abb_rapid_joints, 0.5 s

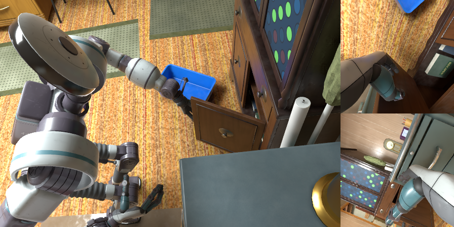R joints -30 36 -3 136 11 35 98, 283 -153 718, 37 90 22, 93 -38 -1, 119, tips 21 -14 152, 30 130 154, 6 130 155. L joints 20 53 -22 109 -132 32 -13, 563 307 410, 76 -59 -27, 21 -16 96, 61, tips 22 -17 153, 30 -98 155, 6 -99 154. Torso joints 248. Camera 524 -525 1778, -9 54 -84, 99 -5 -14
T_ROB_R: MoveAbsJ [-29.7,35.9,-3.4,135.6,11.1,35.4,97.7], vmax, fine, tool0;
T_ROB_R: g_MoveTo 119.0;
T_ROB_R: Set_thumb [21.3,-13.6,151.9];
T_ROB_R: Set_index [29.9,129.6,153.6];
T_ROB_R: Set_middle [5.8,130.3,154.5];
T_ROB_L: MoveAbsJ [19.6,53.1,-21.7,109.2,-132.4,32.5,-13.1], vmax, fine, tool0;
T_ROB_L: g_MoveTo 60.6;
T_ROB_L: Set_thumb [21.6,-17.5,153.3];
T_ROB_L: Set_index [30.1,-98.2,154.9];
T_ROB_L: Set_middle [6.0,-98.8,154.4];
Set_torso [248.2];

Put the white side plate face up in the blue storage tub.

T_ROB_R: MoveAbsJ [-29.7,35.9,-3.3,135.6,11.1,35.4,97.7], vmax, fine, tool0;
T_ROB_R: Set_thumb [21.2,-13.5,151.9];
T_ROB_R: Set_index [30.0,129.5,153.6];
T_ROB_R: Set_middle [5.7,130.2,154.5];
T_ROB_L: MoveAbsJ [24.3,47.1,-21.6,107.0,-136.4,37.5,-11.0], vmax, fine, tool0;
T_ROB_L: Set_thumb [21.7,-17.3,153.4];
T_ROB_L: Set_index [30.3,-98.4,155.0];
T_ROB_L: Set_middle [6.0,-98.4,153.7];
